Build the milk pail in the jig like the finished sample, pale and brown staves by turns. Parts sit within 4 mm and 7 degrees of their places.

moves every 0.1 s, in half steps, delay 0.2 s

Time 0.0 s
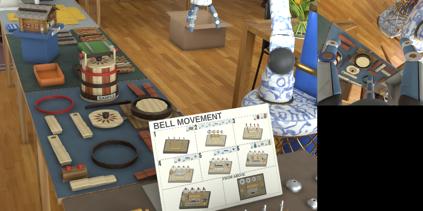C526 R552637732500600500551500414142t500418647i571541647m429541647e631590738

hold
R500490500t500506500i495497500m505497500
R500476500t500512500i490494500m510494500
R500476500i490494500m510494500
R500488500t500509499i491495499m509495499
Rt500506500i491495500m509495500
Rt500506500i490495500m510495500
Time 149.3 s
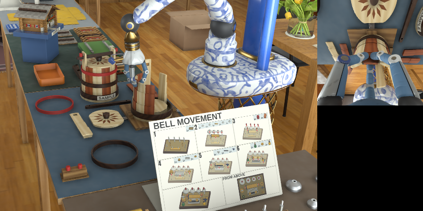C526 R486685673511599501516497599014t500486644i511504643m483509646e545575679

Ri504503502
R500492500i502502501
R497482503t500499500
R487468512501500502500
R476458526499500502500
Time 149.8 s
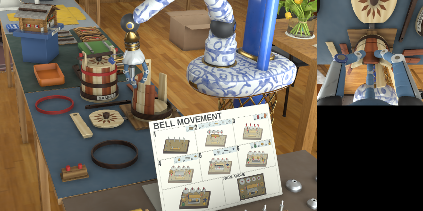C526 R486684673511599501516497599027t500479646i518510646m481511646e545575679

R467454551499500502500
R461456578499500504500
R470466603499500504500
R484476622499500504500
R502490633499502504500
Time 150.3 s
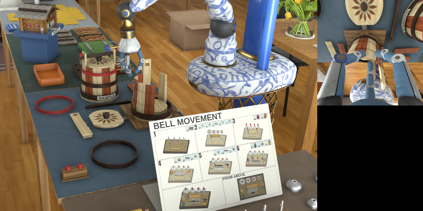C526 R479674683509600501516498599028t500478646i518510646m481511646e544571685

R515504633501500504500t500497500i503502500m497502500
R527524627501500504500t500491500i508505500m492504500
R537540618501500504500t500486500i513508500m488507500
R545560603501500504500t500483500i515509500m485509500
R550578590501500504500
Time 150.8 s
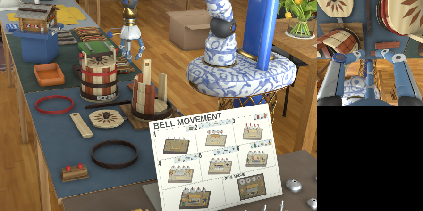C526 R479673716505600499517500599033t500475646i521512646m479512646e542565699

R550596571i507504500m493504500
R551604552501500504500
R547604532
R541594519e442534536
R529572508501502502500e453530533
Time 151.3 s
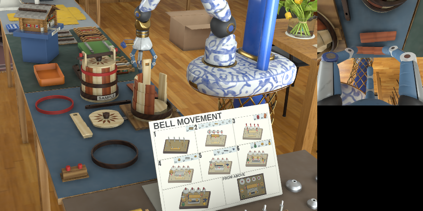C526 R492695737502600499517501599067t500458646i536521646m464521646e531567708

R518546503e471518527
R508520500e486508517
Re495502506
hold
hold
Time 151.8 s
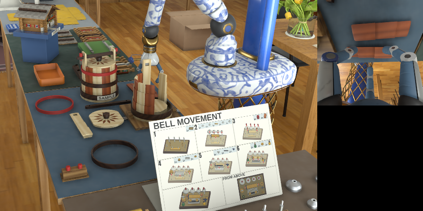C526 R499711740501600499518501598068t500458646i536521646m464521646e521574716

hold
R500506500
R500516500498498501500
R500526500
R500532500
R499534498
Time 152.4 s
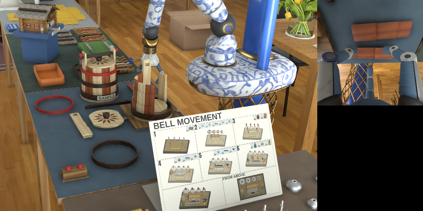C526 R499713740500600499517501598068t500458646i536521646m464521646e519574717

R500530500
R502522499
R500514500
hold
hold
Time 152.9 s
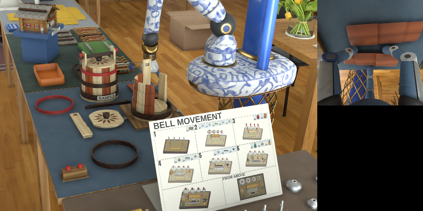C526 R499720740500600498517502599068t500458646i536521646m464521646e514579723

hold
Rt500505500i495497500m505497500
Rt500511500i491495500m510495500
Rt500512500i490494500m510494500
Rt500503499i496497499m505497499
Rt500504498i492496497m509495497
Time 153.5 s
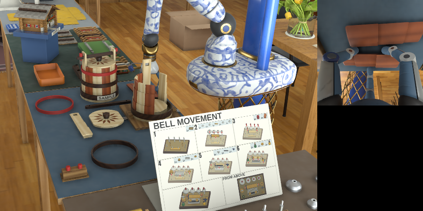C526 R498721740500600498517502599059t500462647i533519646m467519647e513580724

Rt500508497i488495496m515491495
Ri488496496m514492495
Rt500510498i488497497m516490495
Rt500507498i489500498m517490494
Ri490501498m515490495
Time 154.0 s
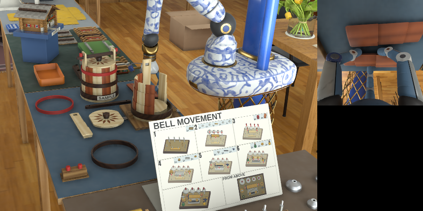C526 R498721740500600498517502599047t500470645i526512645m470517646e513580724

Ri490502498
R500496500
R499488498500498500500i490503498
R497468497502490501500
R491440492506478507500
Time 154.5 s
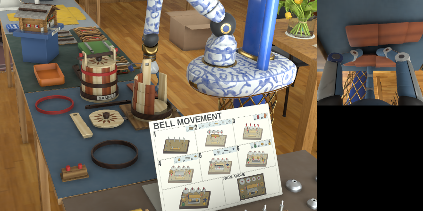C526 R498721740500600498517502599045t500471645i524512645m469517647e513580724

R485410484512462511500i491496497m517491495
R478386475517446516500
R480380466522438517500
R485386463524436516500
R486394460525438513500t500506498i491501497
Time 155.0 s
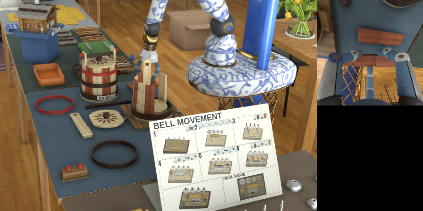C526 R495703737492600505491495599044t500472645i524510645m469518647e530567713

R489408457526444511500
R493422456528450510500
R496430457528452509500i492503498m515489494
R499430454529450508500
R504430449533448507500
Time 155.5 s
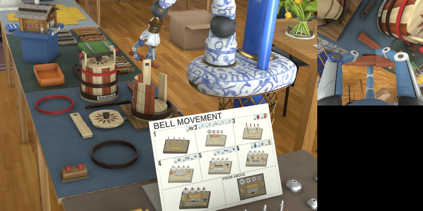C526 R492677727474595517445471578043t500472645i523509644m469518647e560556704

R508430441538446508500
R511428430546440507500
R518426413558428506500
R527432400570422502500
R534446396577424500500
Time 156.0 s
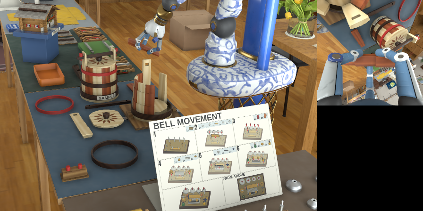C526 R493659714458586529420450532043t500472645i523510644m468517647e586558696

R537468399580428497500i492503498
R541488405584434494500
R543510412589440490500
R545532420593446489500
R544554429596452486500
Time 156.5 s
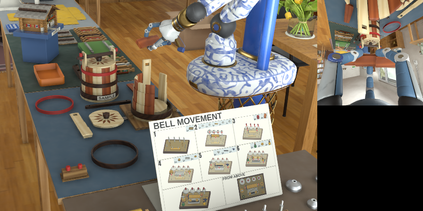C526 R501647689434561544427461444043t500472645i523510644m468517647e611571685

R546576443598460486500
R544598458597468484500
R540616472597474482500i492504498m516489494
R533624486590482481500e507630438
R527624500581488484500i493498498m517491495
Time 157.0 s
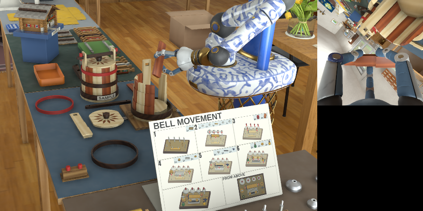C526 R512661672419526553457536417043t500473645i522511644m468517647e620595668

R522606510563494488500
R514574511543496489500
R507542508523498493500
R503516503
Ri492501498
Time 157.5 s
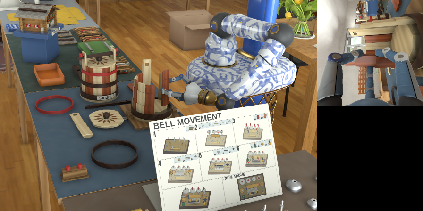C526 R518689672415500553472585455042t500473644i523509644m469518647e620625656

hold
R500500500i492502498m515489495
R500500500
hold
hold
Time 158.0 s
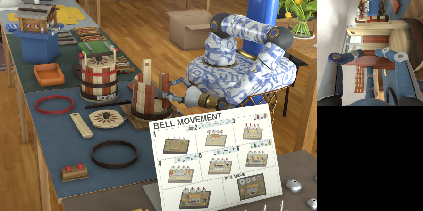C526 R519691673415499553473586458042t500473644i523509644m469518647e620626656

R500502500501498502500
R500506500499496504500
R500512500499494504500i492502498m515488494
R500514500499494504500
R500518500
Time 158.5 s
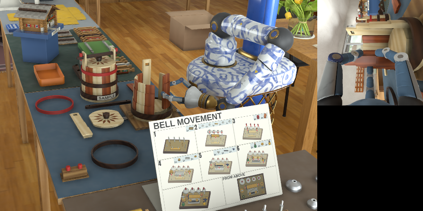C526 R519691672414498551472586457042t500473644i522509644m469518647e621628656

R500522500
R501526502
R501528502
R500524500
R500516500
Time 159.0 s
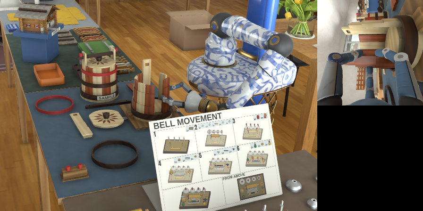C526 R519697672413497549472585456042t500473644i522509644m468517647e621634656

R500508500
hold
hold
Ri492503498
Rt500503499i495501499m512491496
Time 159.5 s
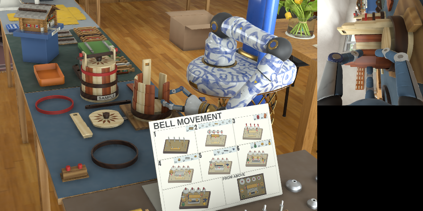C526 R519700672413497549472585456042t500473644i522510644m468517647e620637656

Rt500501500i498501500m504497499
Rt500499500i501500500m500501500
Rt500499500i501501500m499501500
Rt500498500i502501500m499500500
Rt500497500i502502500m499500500
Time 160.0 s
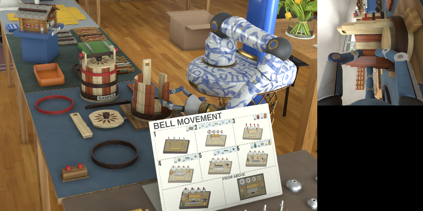C526 R519700672413497549472585456045t500472645i523510644m466519647e620637656

Rt500493501i507505501m496502500
Rt500487501i513510502m491506499
Rt500485501i515511502m491506499
Rt500489501m495504499
Rt500494501i510508501m500501500
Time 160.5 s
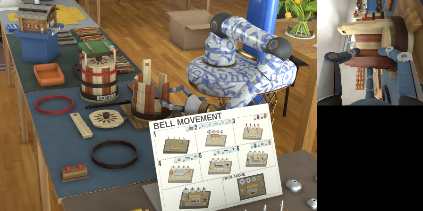C526 R519700672413497549472585456062t500462646i531516645m461522647e620637656

Ri510509501m502499500
Ri511510501
Ri512511500
Ri512512500
R503504497i513512500
R510502493498500499500i513513500
R524492482487500498500i511512500
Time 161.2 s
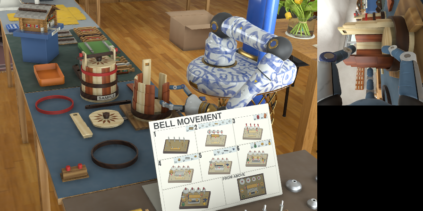C526 R519700672413497549472586456074t500453647i537519646m459524647e620636656

R538478474474502495500t500503500i500504500m502499500
R545454468451506490500t500509500i491495500m507496500
R543434470430510483500t500512500i491493500m510494500e515350544
R530424481415518479500t500512500i491493500m510494500e497328559
R512424490410526477500t500512500i490493500m510494500
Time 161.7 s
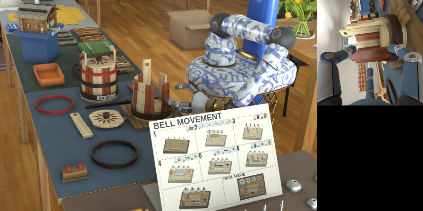C526 R526696667414510550475577441077t500456647i544527647m461523647e623623658

R490432501409536473500t500505500i490494500m510494500
R474442512412544470500t500506500i489494500m504498500
R461454518419552468500t500504500i490494500m505497500
R456466521425558464500t500504499i497498499m503498499
R452478522432564462500t500507498i494496497m509495497
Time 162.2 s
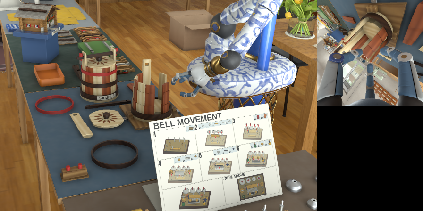C526 R529679665435565539464519409045t500471647i529517647m475514647e612579677

R454486522437568458500t500501500i498499500m501500500
R461494518450566457500t500504499i493496499m504498499
R470500513458560458500t500497501i501501501m497501501
R480504510471546467500i500500501m498501501
R489504505481530478500i502501501
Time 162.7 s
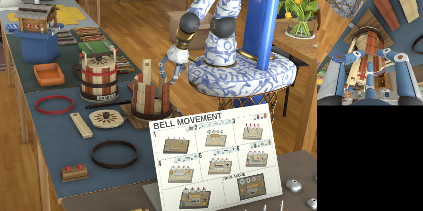C526 R519675669482597514419493441032t500477646i522513646m480512646e578558696

R497504503490514488500
hold
R500500500
hold
hold
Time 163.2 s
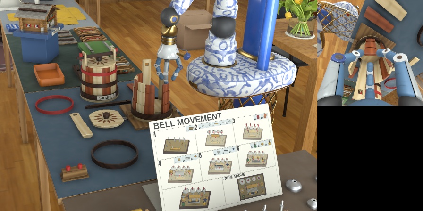C526 R517676670501600500407501463035t500475646i522513647m478513646e569557697

R500508500502502499500
R500518500502504499500
R499528498502504499500e497514470
R499532498501504502500e497516468
R499526498
R500518500500502500500
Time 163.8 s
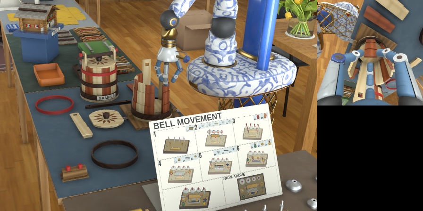C526 R517680670502600502406502465035t500475646i522513647m478513647e568559694

hold
hold
hold
Rt500505500i495497500m505497500
Rt500511500i490494500m510495500
Rt500512500i489494500m510494500
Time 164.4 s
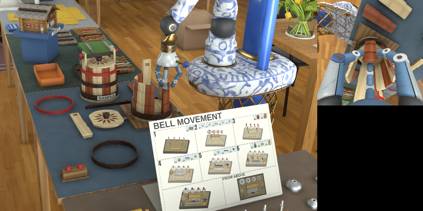C526 R517684670501600502406502467035t500475646i522513647m478513647e567561690

Rt500504500i497498499m503498499
Rt500504498i493496497m506496497
Rt500507496i490494494m511494494
Rt500511495i486492493m515492493
Ri488494494
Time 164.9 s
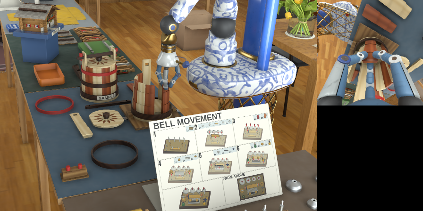C526 R517684670501600502406502467015t500485646i513507646m486508646e567561690

Ri490498496m513491493
Rt500506497i492502497m513490492
Rm512490492
Ri492503497
Rm512489492
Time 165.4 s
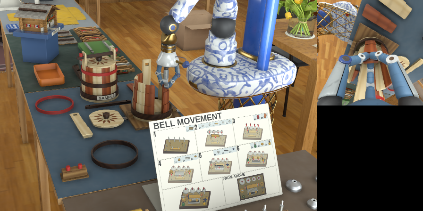C526 R517684670501600502406502467007t500489644i508501644m488508646e567561690

R500496500
R500490500i491504497
R501480502500496500500
R501468504500488500500
R505462511499472502500i491505497m513488491
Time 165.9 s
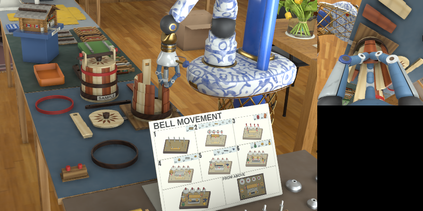C526 R517683670501600502406502467006t500489644i508502644m488508646e568561691

R513464521499450504500
R518472534500430506500
R522482548500412506500
R522490552500406508500t499505498i492505498m514488491
R517498549502410508500
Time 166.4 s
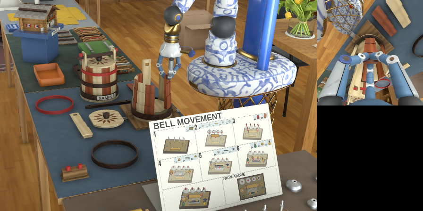C526 R519675674498600501422499437007t500489644i507503644m487507646e570555705

R511502538502428508500
R505504524504452505500
R501502512503474503500t499504498i493505498m515488490
R501500502502488501500
R500500500
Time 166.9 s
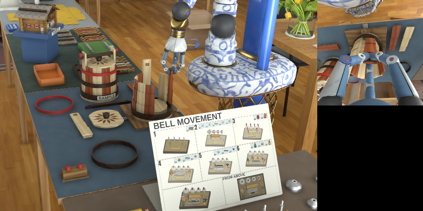C526 R523674685492600497481496402007t500490645i507503644m486507646e570552723

hold
R500500500500502500500t499504498i494505499
hold
hold
R497500505499496498500
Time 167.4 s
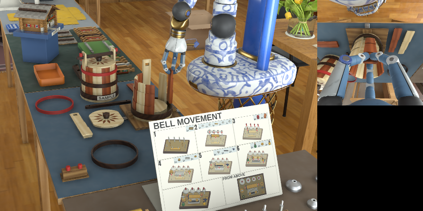C526 R523674685492600498486497401007t500489645i507503644m486507646e570552723

R493502511499492498500
R490504515499490498500
R489506518499490498500
R490510515499492498500
R492514509
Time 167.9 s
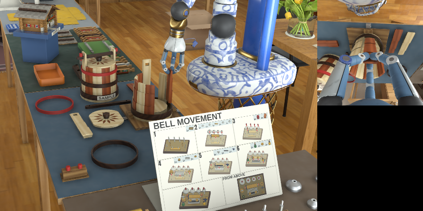C526 R522675687493600497490497401007t500489645i507503644m486507646e570552722

R497518503
R500520500
R501524502
R501528502
R500524500
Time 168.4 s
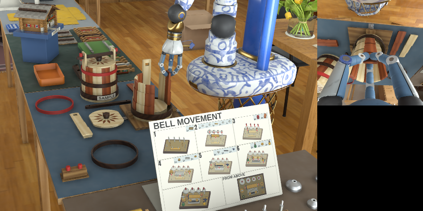C526 R520679689494600497494496400007t500489645i507503644m486507646e568553716

R500516500
hold
Rt499504498i495505498m516489489
hold
hold
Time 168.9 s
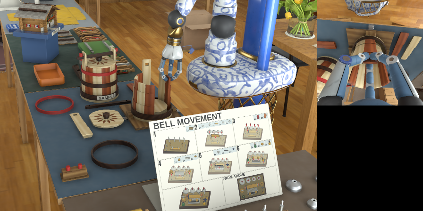C526 R520684689494600497494496400007t500489645i507503644m486507646e566554710

Rt499502499i497502500m508494496
Rt500499500i499500500m500500501
Ri501500500m499500500
Rt500498500i501501500m499500500
Rt500498500i502502500m499500499
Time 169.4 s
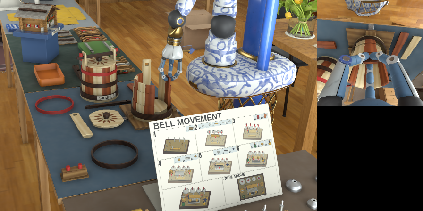C526 R520684689494600497494496400008t500489645i508503644m486508647e566554710

Rt500497500i503502500m498501499
Rt500493500i508505501m495503499
Rt500493501i508506502
Rt500494501i507505502m498502500
Rt500497501
R500496500t500498501i503502501
